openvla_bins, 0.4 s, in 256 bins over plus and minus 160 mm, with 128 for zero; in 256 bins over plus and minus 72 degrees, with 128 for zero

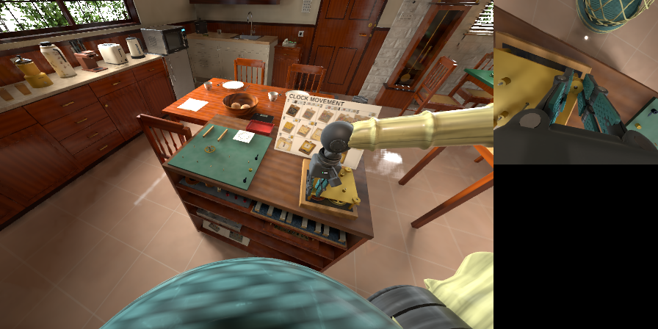R 250 89 612, 0 71 71, -98 -15 15, 20. Base. Camera 606, 0 -70 -71

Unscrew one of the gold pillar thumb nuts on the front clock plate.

128 128 128 128 71 71 27 128 128 128
